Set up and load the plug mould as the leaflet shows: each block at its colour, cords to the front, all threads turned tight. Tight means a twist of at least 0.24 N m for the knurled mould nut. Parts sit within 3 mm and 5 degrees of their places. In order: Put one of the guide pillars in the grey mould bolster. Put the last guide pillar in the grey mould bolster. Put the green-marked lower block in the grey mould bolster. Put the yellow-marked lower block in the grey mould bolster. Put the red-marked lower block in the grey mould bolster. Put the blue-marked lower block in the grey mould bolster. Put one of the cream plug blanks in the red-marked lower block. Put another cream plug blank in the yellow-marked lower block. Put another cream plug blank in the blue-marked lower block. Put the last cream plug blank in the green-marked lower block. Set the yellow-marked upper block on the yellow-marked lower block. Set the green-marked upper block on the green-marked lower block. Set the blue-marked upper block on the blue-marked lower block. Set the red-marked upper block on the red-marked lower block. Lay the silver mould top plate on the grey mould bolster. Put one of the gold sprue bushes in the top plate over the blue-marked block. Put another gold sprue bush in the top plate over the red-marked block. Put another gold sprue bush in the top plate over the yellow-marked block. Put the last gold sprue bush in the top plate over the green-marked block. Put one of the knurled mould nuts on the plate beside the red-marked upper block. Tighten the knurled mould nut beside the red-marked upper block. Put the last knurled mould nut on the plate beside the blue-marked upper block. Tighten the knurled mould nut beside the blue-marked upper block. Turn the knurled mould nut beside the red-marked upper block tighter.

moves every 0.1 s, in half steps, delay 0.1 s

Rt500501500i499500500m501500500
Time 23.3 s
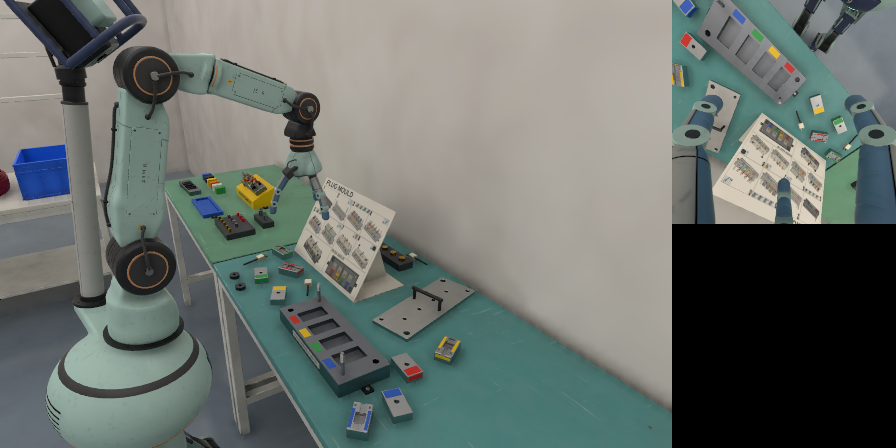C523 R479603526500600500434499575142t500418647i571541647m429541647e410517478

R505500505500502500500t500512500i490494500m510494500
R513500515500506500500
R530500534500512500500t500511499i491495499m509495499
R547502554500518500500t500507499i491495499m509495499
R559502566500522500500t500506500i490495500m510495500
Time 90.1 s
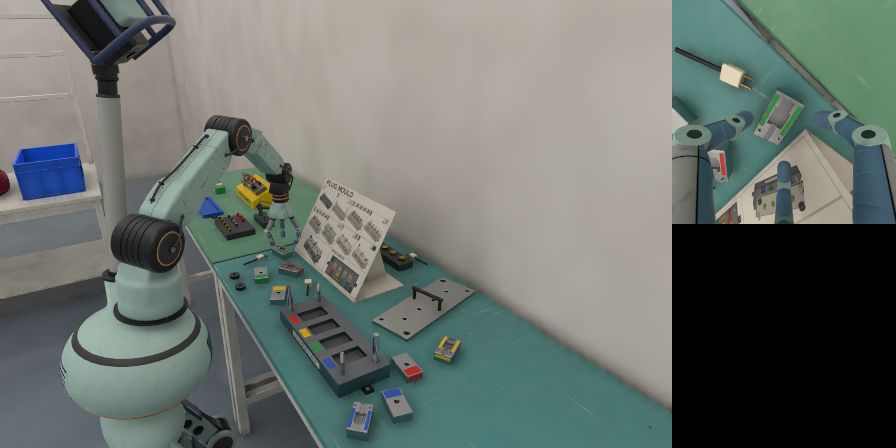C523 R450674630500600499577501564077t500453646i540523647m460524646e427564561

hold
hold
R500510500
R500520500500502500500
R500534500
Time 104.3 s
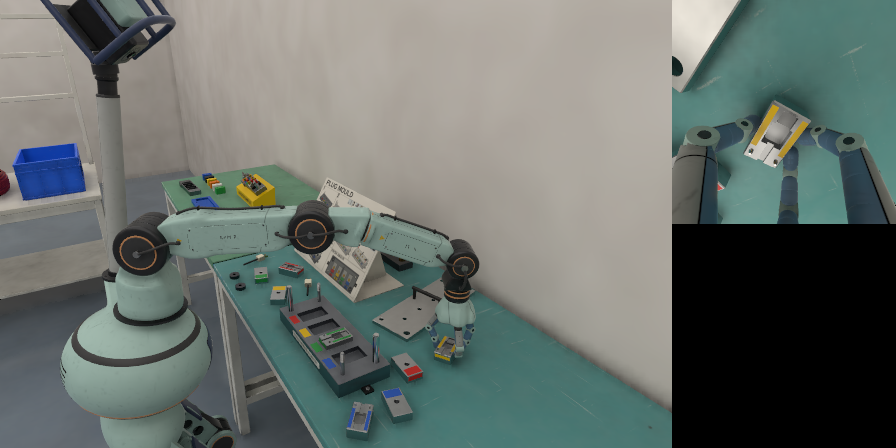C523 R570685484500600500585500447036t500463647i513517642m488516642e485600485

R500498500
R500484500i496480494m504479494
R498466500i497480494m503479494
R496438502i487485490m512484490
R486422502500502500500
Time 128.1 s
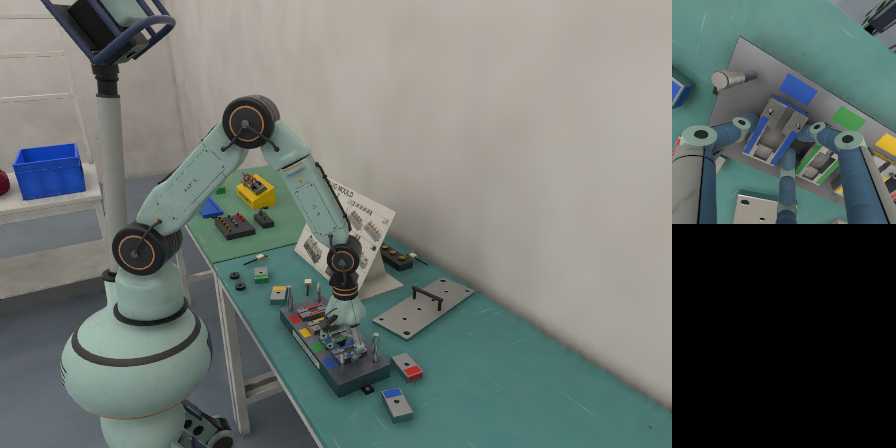C523 R503677476500600497453503588040t500459647i516515644m485515644e457541486

Rt500490500i517507502m483507502
Rt500490500i522508502m477509502
Rt500496500i521507502m478508502
Rt500504500i511503501m480506502
Rt500507500i506501501m484504501
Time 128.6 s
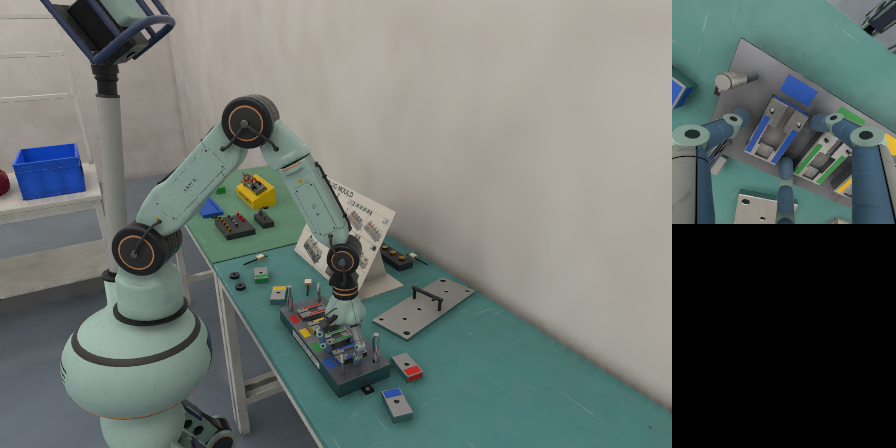C523 R503677476500600497453503588074t500450647i537523646m465522645e457541486

hold
Ri499499500m490502501
Rm494501501
Ri498499500m496500502
R500496502m498500502
R500482502m499500502
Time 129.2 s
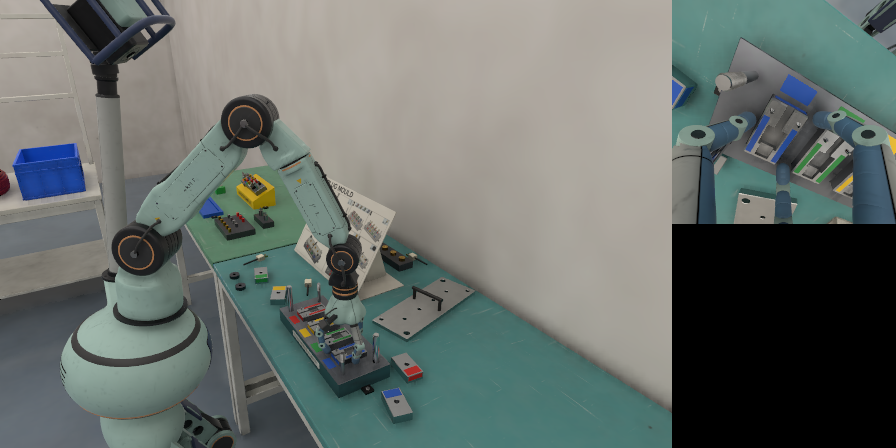C523 R503676476500600497453502588077t500456647i539522646m456524646e457541486

R500458500t500512500i490494500m509497500
R500432500i490494500m510497499
R496428512500508500500t500511499i490494500m510496499
R491438532500520500500i496498500m511495500
R484460560500536500500i497498500m511494500
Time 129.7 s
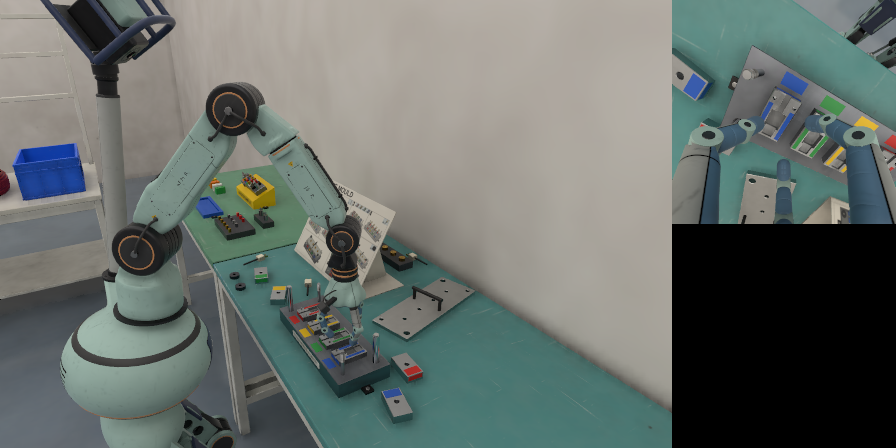C523 R503664477500600497455503589057t500467647i530517647m462521647e448534487

R476476591502554500500t500503499i496498499m503499499
R471490609502564498500t500511497i487493495m509495496
R469498615502568498500t500501500i497499499m504498499
R467500617502572498500t500505498i492495497m512493497
R467502619502572500500t500496502i504502503m498501502
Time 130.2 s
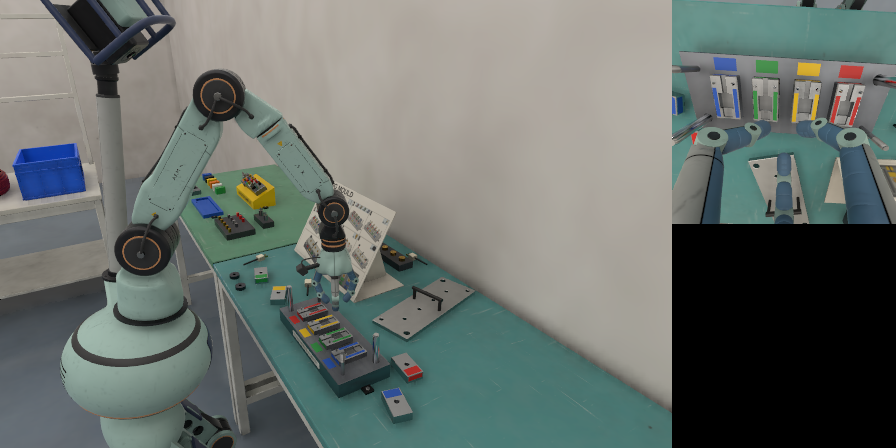C523 R496657501500600497504503600036t500475644i520512644m474515644e440528497

R467502619504570500500t500496502i506503503m498501502
R469500617504570498500t500495502
R469500619504572498500
R467502619504572500500
R467502619504572500500
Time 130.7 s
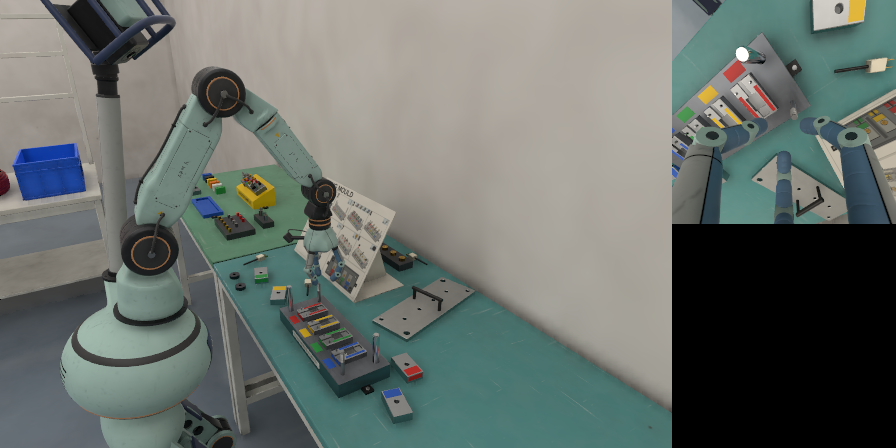C523 R487657533500600498566502575044t500470647i526515647m474515647e436529509

R467502619502570500500
R469512615502568500500
R471530609504566500500
R476552589504554500500
R486574558504534500500
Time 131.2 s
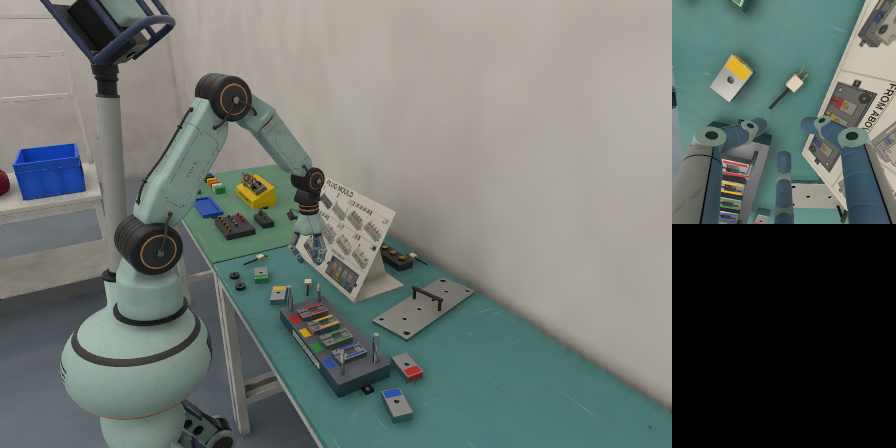C523 R478660565500600498598500518044t500470647i526515647m474515647e436534524

R493578532502518500500
R498558512502508500500
R498534502
hold
hold
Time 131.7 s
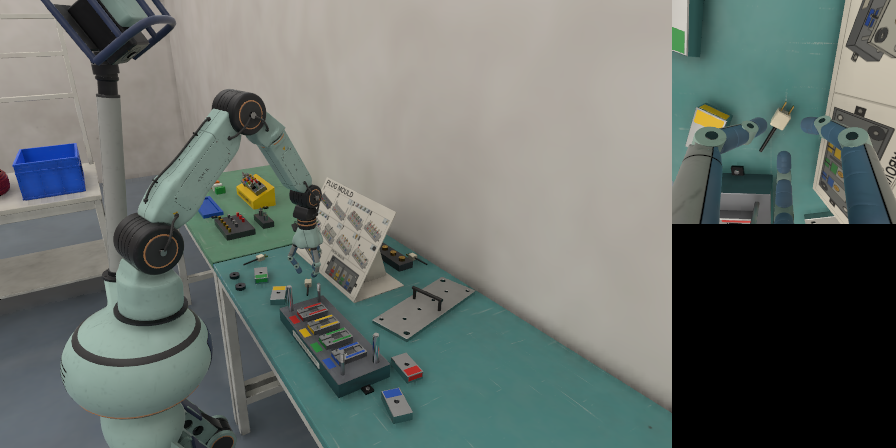C523 R476676574500600499600500501044t500470647i526515647m474515647e441544534

hold
hold
hold
R500508500
R500518500
R498530502
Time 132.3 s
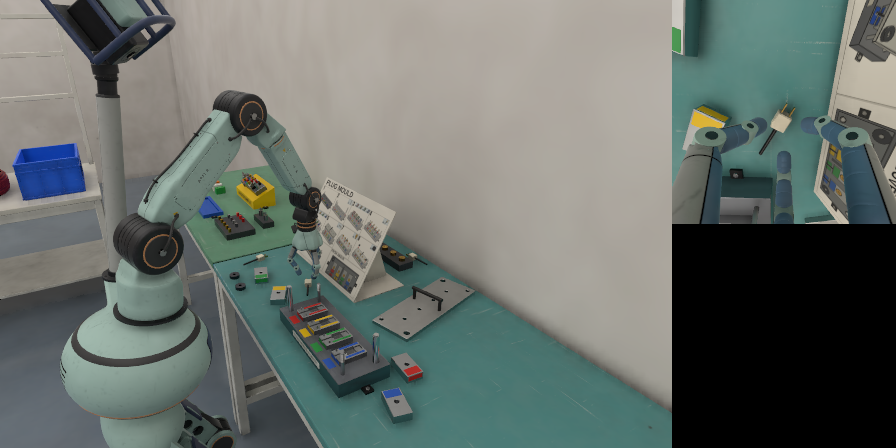C523 R476678573500600500600500501044t500470647i526515647m474515647e442545534

R498538502
R498534500
R500522500
R500512500
hold
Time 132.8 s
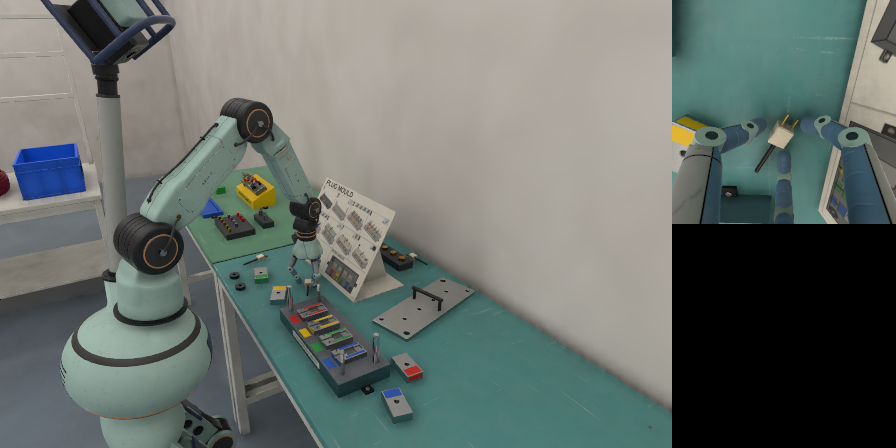C523 R475685574500600500600500501044t500470647i526515647m474515647e445550537

hold
Rt500506500i494497499m505497500
Rt500512500i489494499m510494500
Rt500507500i494497499m505497500
Rt500504499i494496498m506496498
Rt500508496i489493495m511493494
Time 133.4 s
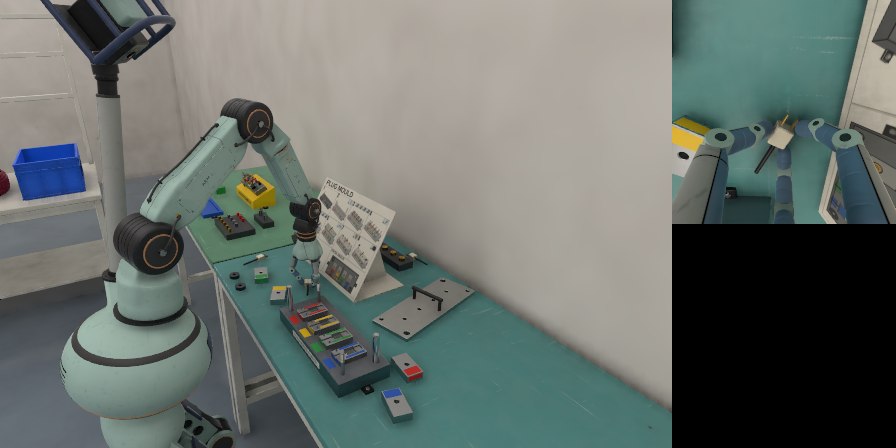C523 R475685574500600500600500501028t500478647i519511646m480511647e445550537

Rt500507497i490494496m510494496
Rt500508497i490495496m510495496
Rt500509497i489495496m511494496
Ri489494495m511494495
hold
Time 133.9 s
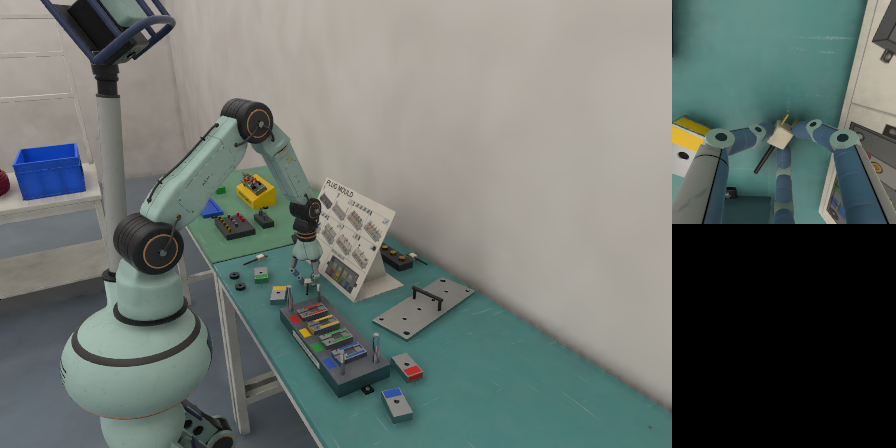C523 R475685574500600500600500501025t500479646i517510646m482510646e445550537

Ri489493494m512493494
R500496500t500509496i488493494
R500482500m513493494
R500460500t500510496
R500424500i487493494
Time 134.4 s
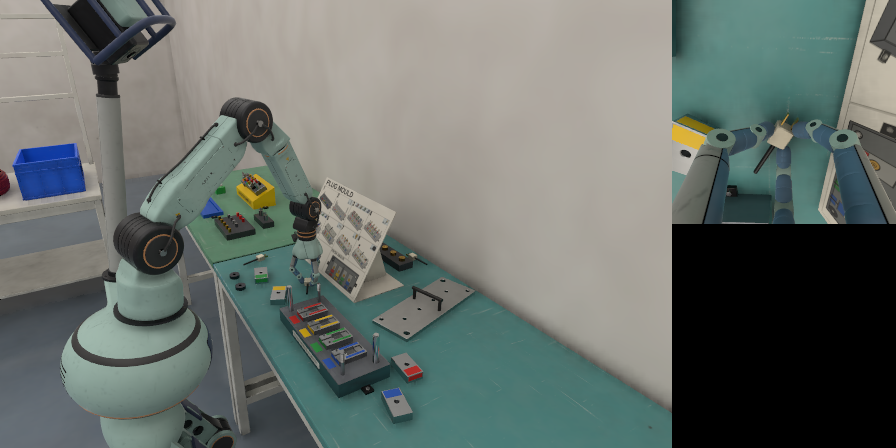C523 R476684574500600500600500501025t500479646i517510646m482510646e444549537

R500398494i487492494
R501390476500512500500t500511495i486492493m514492493
R507398450500528500500t500512495i485491492m515491492
R512432414500548500500
R513466386500564500500
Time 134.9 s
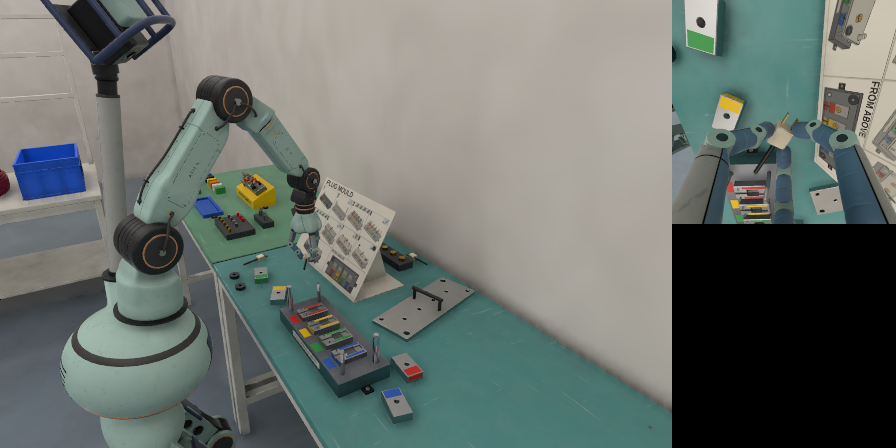C523 R477656566501600501599500487024t500480646i517510646m482510646e433531520

R514486372498572502500
R516498368498574502500
R516510368498574500500
R515522374498570500500
R513548398498558500500
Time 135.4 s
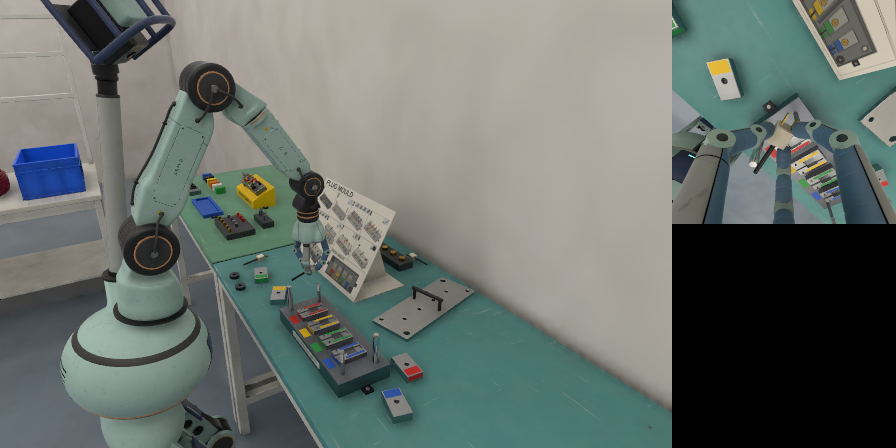C523 R480654534500600501574501432024t500480646i517510646m482510646e430525507

R510570432498540500500
R505568464498520500500
R502550486
R500526496498502498500
hold
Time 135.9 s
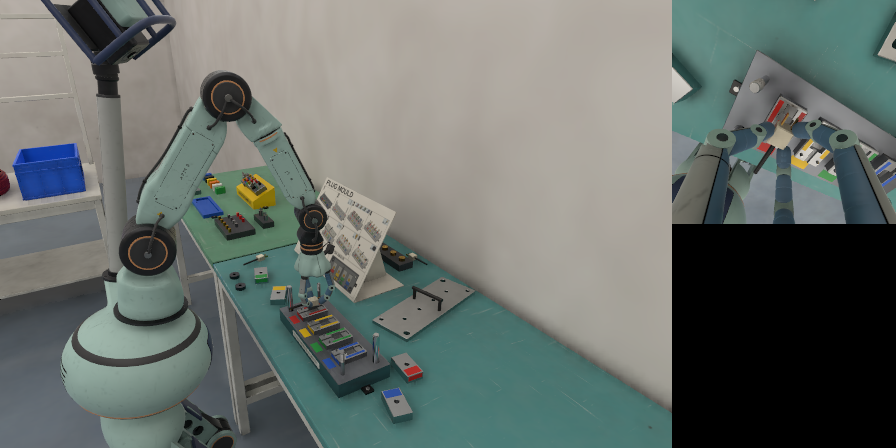C523 R482669518499600501548501412024t500480646i517510646m482510646e441531505

hold
R500500500
hold
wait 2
R500504502
R502506502
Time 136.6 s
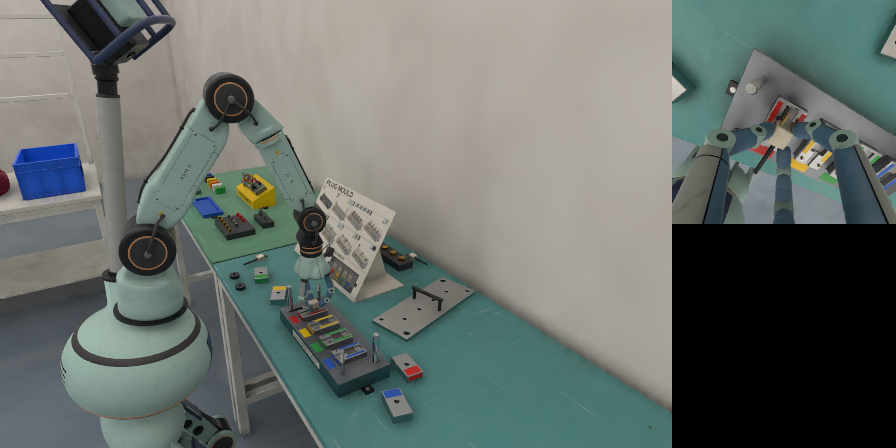C523 R482670517500600500548500412024t500480646i517510646m482510646e442531505

R502508502502500500500
R500508500
R498508498
R500508500
R500510500
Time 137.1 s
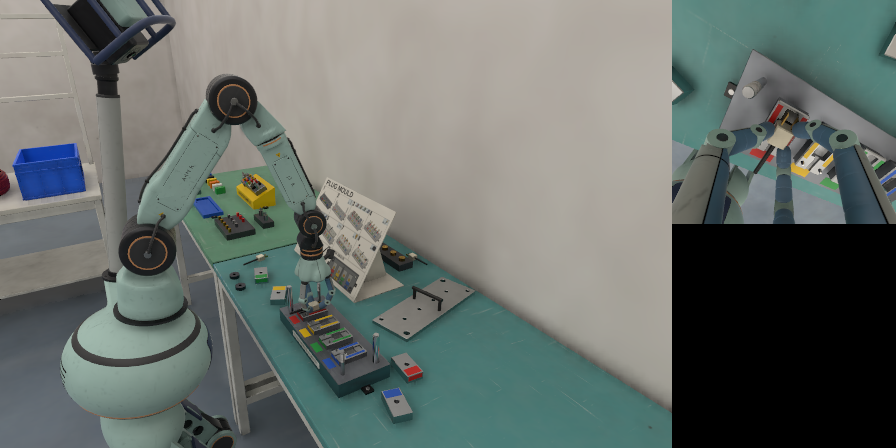C523 R483672518500600501548500412024t500480646i517510646m482510646e443532506

R500508500
R500500500
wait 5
Rt500511495m514492493
Rt500505498i493495497m507496497
Rt500499500i501500500m499500500
Rt500498500i502501500m498501500
Rt500496500i503502500m497502500
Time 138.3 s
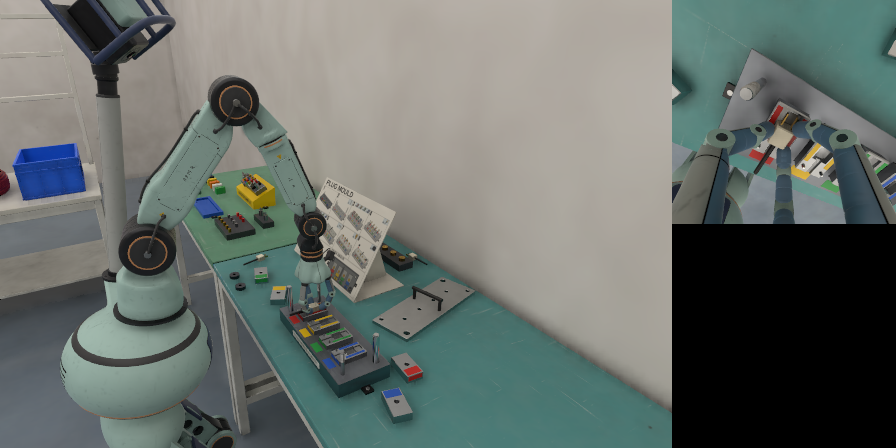C523 R483673518500600501548501412026t500479646i518510646m482510646e444533506

hold
Rm498501500
hold
Rm498501500
hold
Ri501501500
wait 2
R500484500t500496500i505503500m496503501
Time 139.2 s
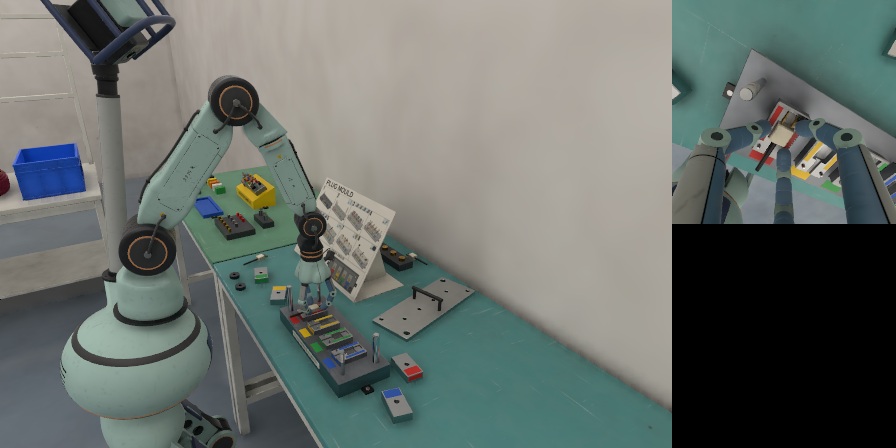C523 R483673518500600501548500412033t500475646i521512646m478512646e444533506

R500464500t500495500m494504501
R498444502m496502501
R494432512500498500500
R477442543500496500500
R460460575498494502500i501501501
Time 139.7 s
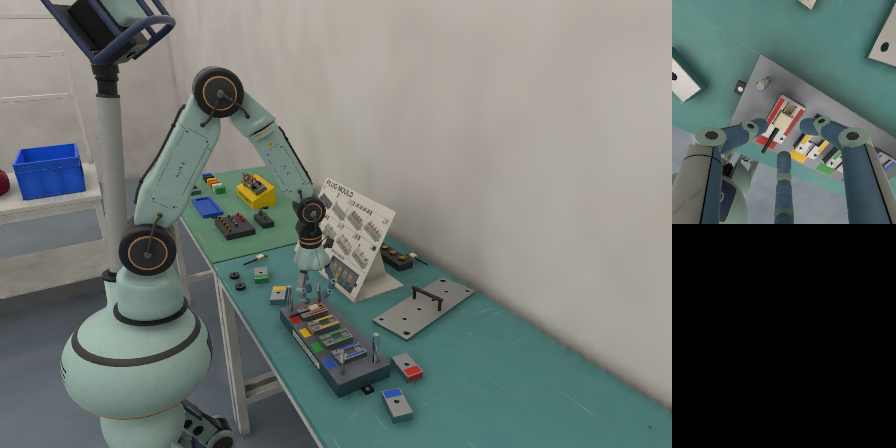C523 R482662519501600501548500412044t500470646i525515646m473515647e435527503

R451478597498492502500
R445492610500492500500
R441500614502492500500
R441500614502492502500
R441500616502490502500
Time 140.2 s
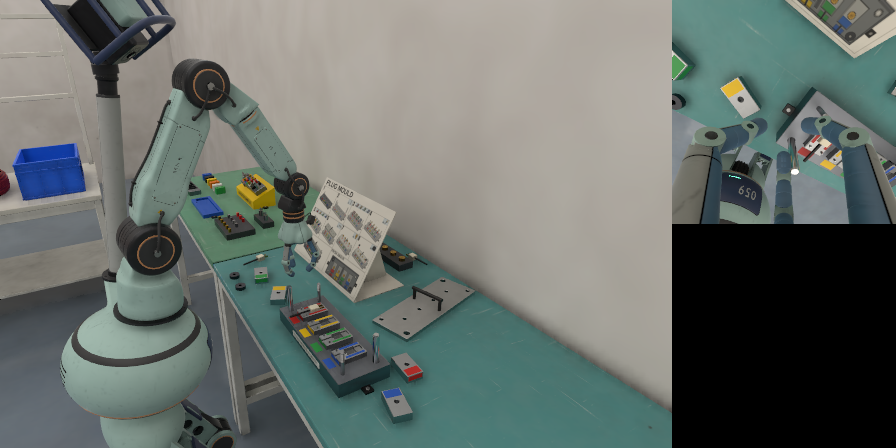C523 R469656545501600499554499416045t500470646i526516647m473515647e426525511

R439502616502490502500
R441502616502492502500
R441502616502492502500
R441502614502490502500
R441502616502490502500
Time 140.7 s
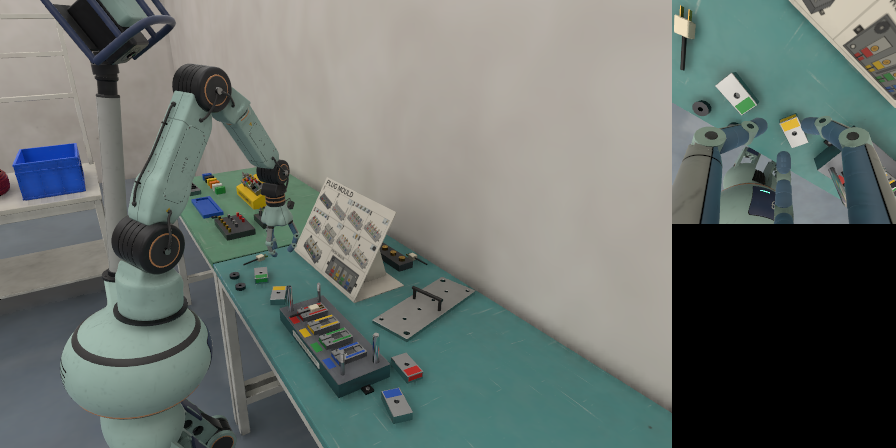C523 R450656579500600499562499421045t500470646i526516647m473515647e422530528

R441502616502492500500
R441506616502492500500
R443520612502490502500
R447538603502492502500
R460566579502494500500
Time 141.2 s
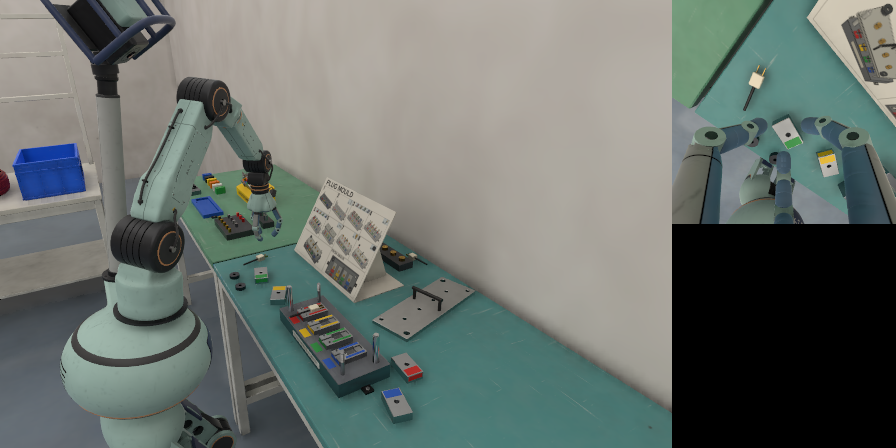C523 R436658607500600499568499426045t500470646i526516647m473515647e419538543

R475584549502496500500
R489574524
R496550508
R500524500
hold
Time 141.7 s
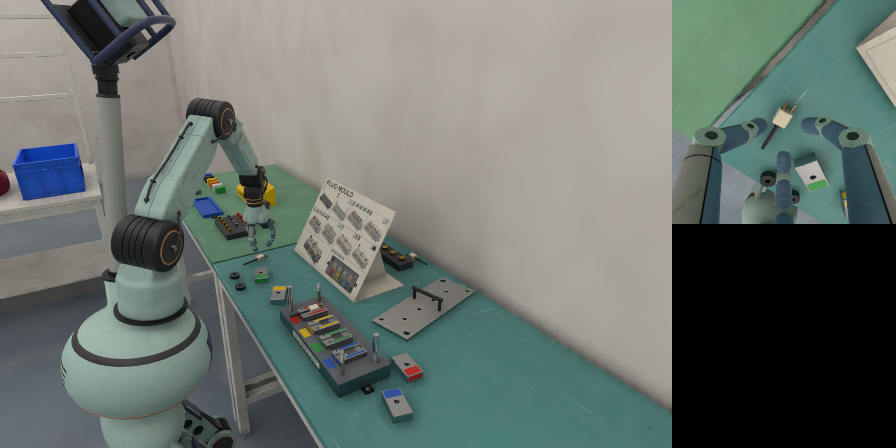C523 R429674619500600499570499428045t500470646i526516647m473515647e418552557

hold
hold
hold
R502510500
R502520502
